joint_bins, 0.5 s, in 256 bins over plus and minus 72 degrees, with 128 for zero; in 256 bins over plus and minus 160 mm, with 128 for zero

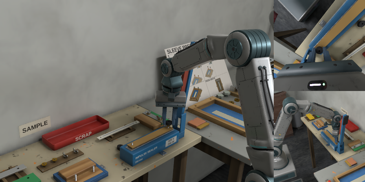R joints 14 22 8 100 -4 57 32, 551 -66 90, 1 0 -100, 59 81 0, 24. Torso joints 383. Camera -312 742 727, 73 -55 -40, -59 -81 3

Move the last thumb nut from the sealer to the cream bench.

120 144 128 103 126 137 135 0 128
